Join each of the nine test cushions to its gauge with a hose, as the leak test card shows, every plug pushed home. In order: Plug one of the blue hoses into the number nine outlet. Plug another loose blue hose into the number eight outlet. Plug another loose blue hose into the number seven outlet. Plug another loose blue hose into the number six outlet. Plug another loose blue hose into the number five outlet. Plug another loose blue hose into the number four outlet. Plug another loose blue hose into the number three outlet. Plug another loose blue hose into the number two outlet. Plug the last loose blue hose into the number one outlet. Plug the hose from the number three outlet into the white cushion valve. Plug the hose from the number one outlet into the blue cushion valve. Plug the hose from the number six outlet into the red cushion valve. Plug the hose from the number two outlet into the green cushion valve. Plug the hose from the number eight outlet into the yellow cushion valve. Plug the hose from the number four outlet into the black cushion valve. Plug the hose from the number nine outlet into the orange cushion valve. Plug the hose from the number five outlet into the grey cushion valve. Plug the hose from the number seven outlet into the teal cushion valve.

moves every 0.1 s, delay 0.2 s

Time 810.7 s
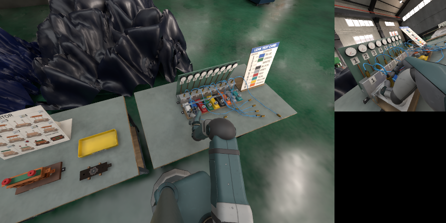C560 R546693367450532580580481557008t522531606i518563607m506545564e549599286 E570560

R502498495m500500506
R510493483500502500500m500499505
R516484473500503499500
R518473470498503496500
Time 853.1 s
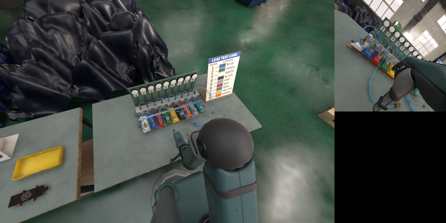C560 R513686304493596528478471593072t515488623i515605624m506543575e527556264 E570560

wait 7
R511491508499498493500t500508502i500492502
R522483516498496487500t500516501i500483499
R527481519496495485500t500515499i500484497
R528485519495495485500t500511495i500488490
R528490519495494485500t500509490i501488484
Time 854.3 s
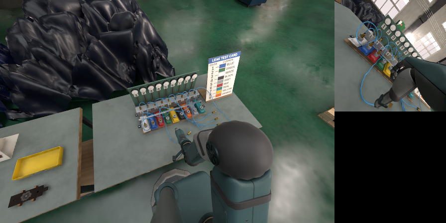C560 R521681309506597525470477593049t515502624i515589623m506543575e532549258 E570560

R529495520495493485500t501511484i501489487
R530503520495493485500t501511487i501490493
R530510520495493486500t501512492i501491498
R528521519494493487500t501510498i501495500
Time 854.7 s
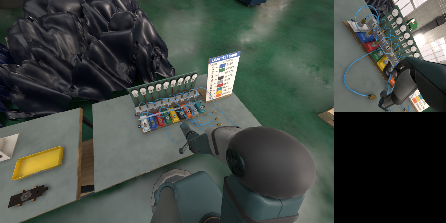C560 R533679317525595520458492590028t516516609i516574608m506543575e538547256 E570560

R527530517494492488500t501510499i500495500
R524538514495493490500t500506500i500498500
R519539512496494492500t500498499i501496499m500500498
R511526506t500498500i500498500m500501500
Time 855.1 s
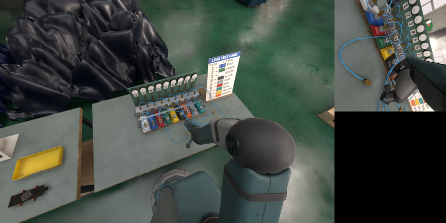C560 R545693324540591515448509585012t517528607i517567608m506543574e542556265 E570560

R504510502t500501500
Rm500500501
Rt500505498i501493498m500500499
R500499500500500500500t500501500i500499500m500499500
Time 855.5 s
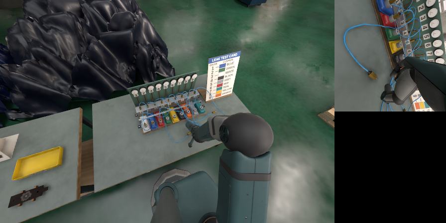C560 R547698326542590515447511584012t517528607i517566608m506544574e543561270 E570560

Rt501504499i501497499m500500498
Rt501500501i500502501m500500501
hold
hold
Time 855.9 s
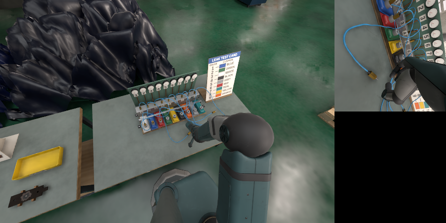C560 R547697326542590515446511584008t518531606i518563607m506543574e543561270 E570560

R494512494500498500500t499498500i499502500
R488524488500496500500
R486528487500496500500
R489525490500497500500
R494520494
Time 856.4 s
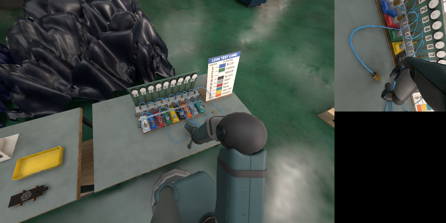C560 R544703323542589516444511582011t517529606i517565608m506543574e541567274 E570560

R497515497
R499513500
R499514499t500505500i500496501
R500514497i500498503
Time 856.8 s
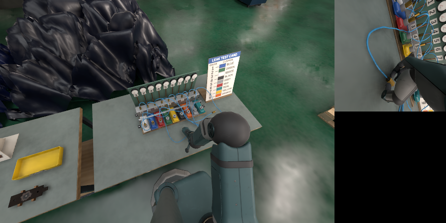C560 R542710321541589517443511581010t517528606i518564606m506543574e540572277 E570560

Rt501504500i500499504
Rt501502499i499502503
Rt503509495i501495500m500500497
Rt504517491i502489496
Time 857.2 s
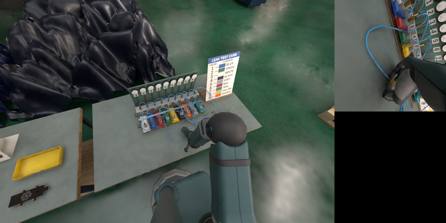C560 R540711323540590519443509582005t516531606i519559603m506543574e539573278 E570560

Rt503518491i502487496m500500497
Rt502518491i502486496m500500497
Rt502518491m500500497
R505509494i501486494m500500497
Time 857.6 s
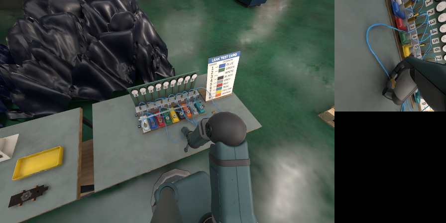C560 R540711323540590519443508582002t518534605i520558603m506543571e539573278 E570560

R506506494m500500497
R507502496
R507496497m500500497
R506484498t501519489i502483492m500500497
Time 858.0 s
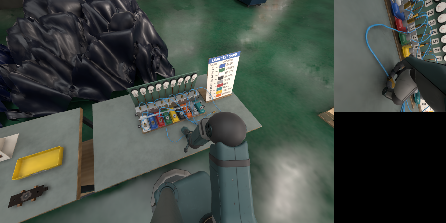C560 R540710322540590518443509581002t519535605i520559605m506544567e539572277 E570560

R504470500t501518490i502484492
R502463500t501514493i502487494m500501498
R501463500t501510495i501491496m500501498
R501464500t501509496i502492496
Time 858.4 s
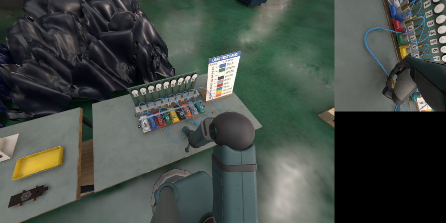C560 R541702321541590517442511581001t518535606i519558607m506544564e540563271 E570560

R501467500m500501499
R501478500
hold
hold
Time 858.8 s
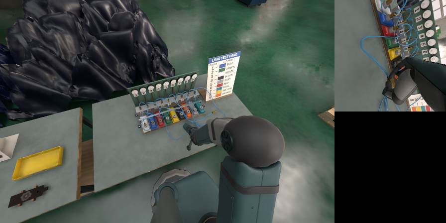C560 R542688321541589517442511581002t518534607i519558607m506545562e540552262 E570560

hold
hold
R497493502502505505500
R494486504504511509500
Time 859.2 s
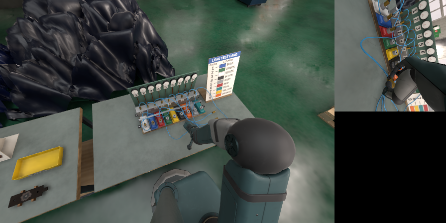C560 R542687321541590517442511581003t518534607i519558607m506545562e540552262 E570560

R492482504506513512500
R491483504506513513500
R491485505505513513500
R491486506505513513500
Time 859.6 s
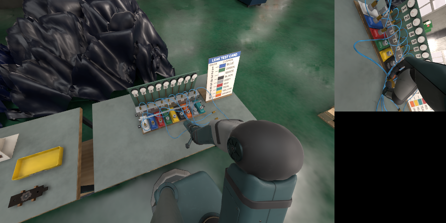C560 R539682322532593517454499589003t518534607i519558607m506545562e540549258 E570560

R491487505505512513500
R491487505505512514500
R490489505505511514500
R490490505505511514500
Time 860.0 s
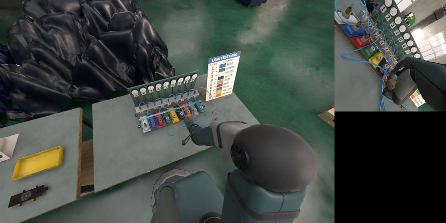C560 R534676324517597519472486595003t518534607i519558607m506545562e539546256 E570560

R489491505505511515500
R489491506505510515500
R489492506505510515500
R489494506505510516500
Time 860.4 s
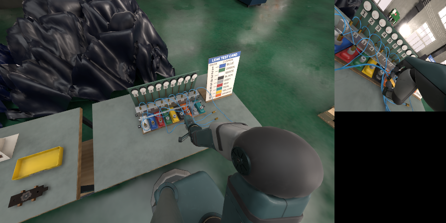C560 R530672327499597525492475597003t518534607i519558607m506545562e538546255 E570560

R488495505505509516500
R488496505504509516500
R487496506504508516500t501509495i501492495m500500501
R487497506504508517500
